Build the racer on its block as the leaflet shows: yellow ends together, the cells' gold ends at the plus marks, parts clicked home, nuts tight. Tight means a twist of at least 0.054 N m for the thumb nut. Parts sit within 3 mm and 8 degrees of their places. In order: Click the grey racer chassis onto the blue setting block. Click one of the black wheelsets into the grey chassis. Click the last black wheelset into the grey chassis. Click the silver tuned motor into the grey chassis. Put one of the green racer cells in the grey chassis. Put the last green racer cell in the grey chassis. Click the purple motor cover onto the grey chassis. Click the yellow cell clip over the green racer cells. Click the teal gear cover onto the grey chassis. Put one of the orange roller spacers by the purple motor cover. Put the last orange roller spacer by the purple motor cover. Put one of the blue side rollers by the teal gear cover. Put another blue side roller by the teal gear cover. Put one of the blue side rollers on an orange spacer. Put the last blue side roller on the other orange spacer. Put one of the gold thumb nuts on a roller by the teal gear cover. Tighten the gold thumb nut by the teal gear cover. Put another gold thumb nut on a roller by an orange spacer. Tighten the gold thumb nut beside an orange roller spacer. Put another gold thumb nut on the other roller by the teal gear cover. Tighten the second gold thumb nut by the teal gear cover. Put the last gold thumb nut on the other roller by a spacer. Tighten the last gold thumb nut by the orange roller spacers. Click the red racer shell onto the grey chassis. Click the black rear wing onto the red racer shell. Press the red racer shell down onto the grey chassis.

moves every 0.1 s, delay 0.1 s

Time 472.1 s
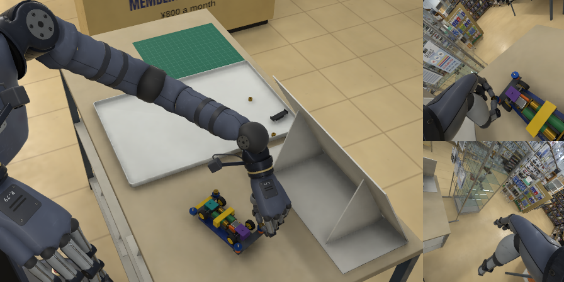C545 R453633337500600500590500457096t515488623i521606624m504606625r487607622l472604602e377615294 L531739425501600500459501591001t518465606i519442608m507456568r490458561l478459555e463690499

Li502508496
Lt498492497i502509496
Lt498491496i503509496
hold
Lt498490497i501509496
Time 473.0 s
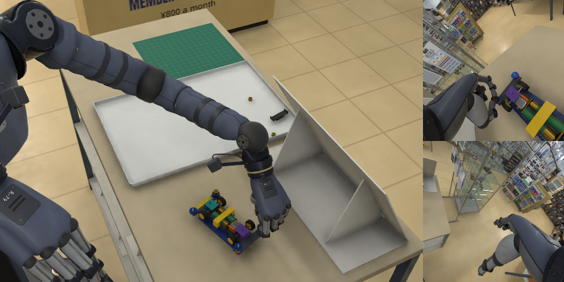C545 R453633337500600500590500457096t515488623i521606624m504606625r487607622l472604602e377615294 L531739425501600500459501591000t512463607i525444609m507456569r490459562l478459556e462690499

L500499500t499502500i502497500
Lt504503500i497495500
Lt508503500i492496500
Lt510503500i491497500
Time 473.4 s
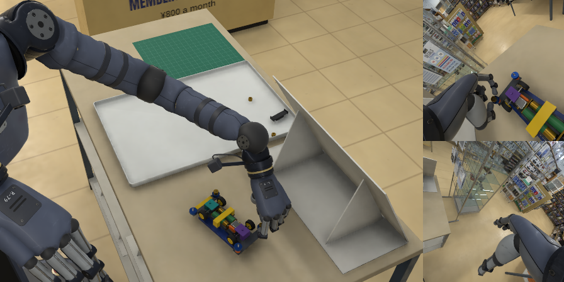C545 R453633337500600500590500457096t515488623i521606624m504606625r487607622l472604602e377615294 L531739425501600500459501591002t509465606i527441608m507456569r490459562l478459556e463690499

Lt507501500i494500500
Lt504497499i498505499
Lt501492497i500509497
Lt500491497i501510497
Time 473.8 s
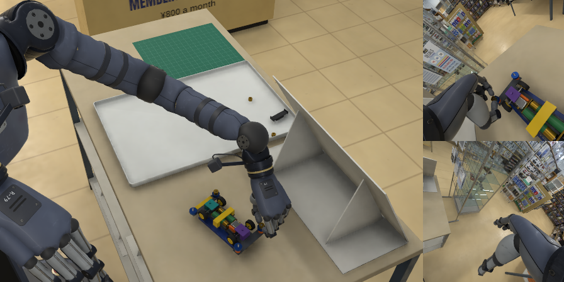C545 R453633337500600500590500457096t515488623i521606624m504606625r487607622l472604602e377615294 L531739425501600500459501591003t518466605i519441607m507456569r490459562l478459556e463690499

Lt499492497
Lt499492497
Lt498492497i502508496
hold
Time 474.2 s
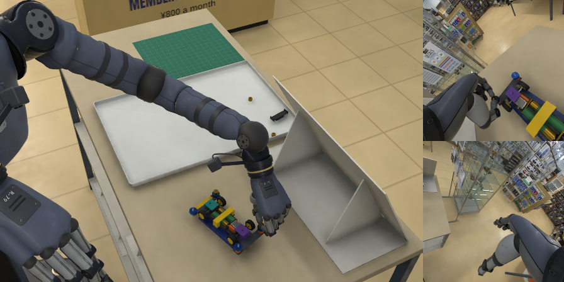C545 R453633337500600500590500457096t515488623i521606624m504606625r487607622l472604602e377614294 L531739425501600500459501591001t517465606i518442608m507456569r490459562l478459556e463690499

Lt497491497i503509496
Lt497491496i503509496
Lt497490496
Li500510495
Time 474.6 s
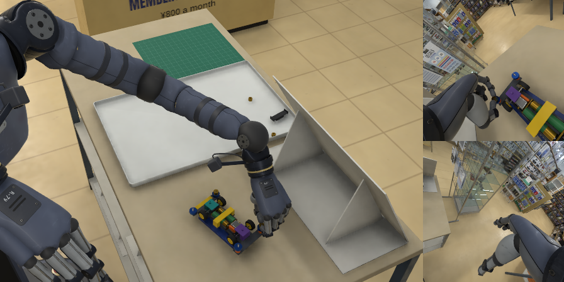C545 R453633337500600500590500457096t515488623i521606624m504606625r487607622l472604602e377615294 L531739425501600500459501591000t514464606i523443609m507456569r490459562l478459556e463690499

hold
Lt495499499i503501499
Lt493501499i504498499
Lt495502499i503497499
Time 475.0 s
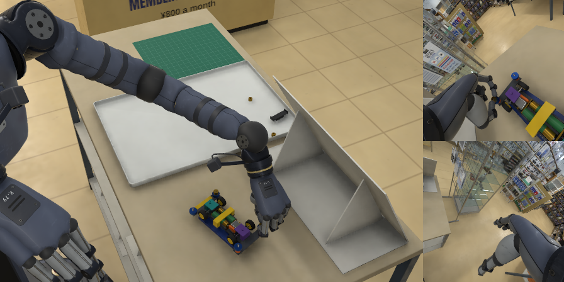C545 R453633337500600500590500457096t515488623i521606624m504606625r487607622l472604602e377615294 L531739425501600500459501591000t509463606i527444608m507456569r490459562l478459556e463690499

L500500500t501503500i499495500
Lt507503500i494495500
Lt510503500i491496500
Lt508501500i492499500
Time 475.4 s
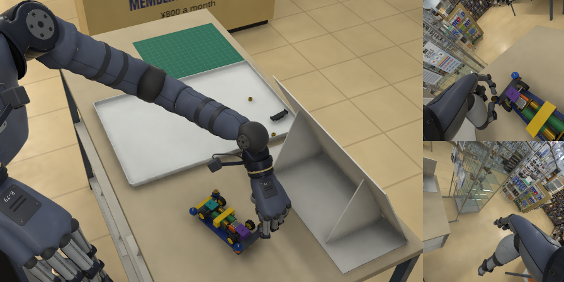C545 R453633337500600500590500457096t515488623i521606624m504606625r487607622l472604602e377615294 L531739425501600500459501591005t514467605i522438608m507456569r490459562l478459556e463690499

Lt505498499i496503499
Lt502494498i500508498
Lt501491497i502510497
Lt499492498i501509498
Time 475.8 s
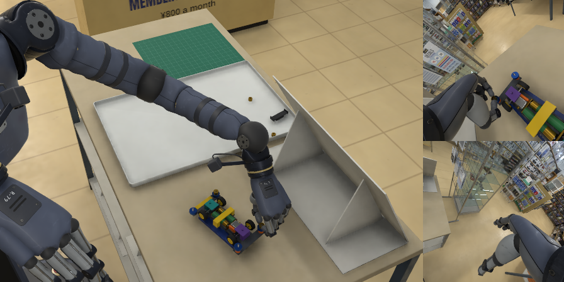C545 R453633337500600500590500457096t515488623i521606624m504606625r487607622l472604602e377614294 L531739425501600500459501591001t518465605i519442607m507456569r490459562l478459556e463690499

Li501508497
Lt498492497
Lt498492496
Li503509495
Lt497491497i503509496
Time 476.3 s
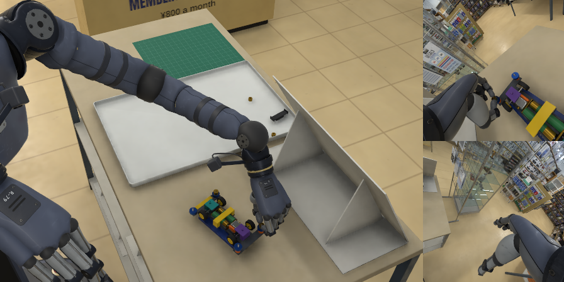C545 R453633337500600500590500457096t515488623i521606624m504606625r487607622l472604602e377615294 L531738425501600500459501591001t517464606i519442608m507456569r490459562l478459556e463690499

hold
Lt497490497i500510496
hold
Lt495499499i503502499
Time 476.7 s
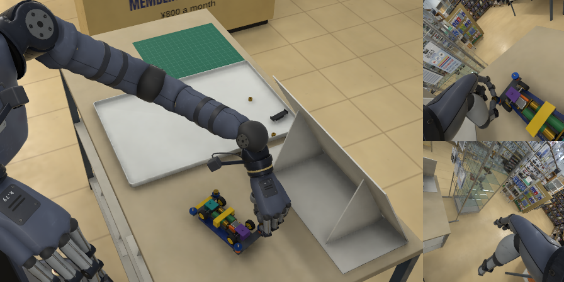C545 R453633337500600500590500457096t515488623i521606624m504606625r487607622l472604602e377615294 L531738425501600499459501591000t514464607i524443609m507456569r490459562l478459556e463690500

Lt493501499i504499499
Li504498499
Lt499503500i501496500
L500499500t505503500i496495500
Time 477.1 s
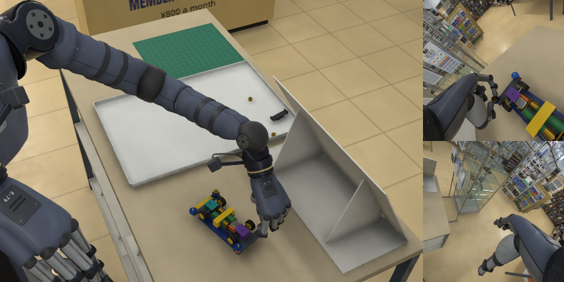C545 R453633337500600500590500457096t515488623i521606624m504606625r487607622l472604602e377615294 L531739425501600500459500591000t507464606i528442608m507456569r490459562l478459556e463690499

Lt509503500i492496500
Lt509502500i491497500
Lt506500499i494501499
Lt503496498i498506498
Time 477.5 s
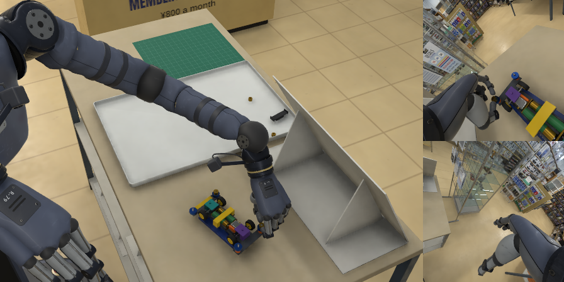C545 R453633337500600500590500457096t515488623i521606624m504606625r487607622l472604602e377615294 L531739425501600500459501591006t517467606i519438608m507456569r490459562l478459556e463690499

Lt501492497i501510497
Lt499492498i502510497
hold
Lt499492497
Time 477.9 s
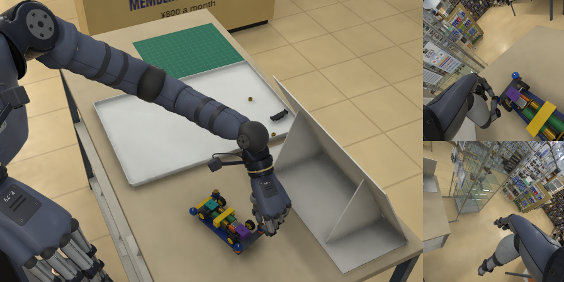C545 R453633337500600500590500457096t515488623i521606624m504606625r487607622l472604602e377614294 L531739425501600500459501591001t518465605i518442608m507456569r490459562l478459556e463690499

Lt498492497i502508496
Lt497492497
Lt497491497i502509496
Lt497491497
